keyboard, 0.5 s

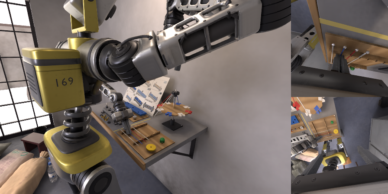R 77 59 548, -14 98 -11, 62 0 -79, 110. L -78 437 674, 40 77 -50, 78 0 62, 2. Base. Camera 454, 1 32 95, 100 -3 0

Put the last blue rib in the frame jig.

L> d21 r46 w5 i2 e2 l2 x2
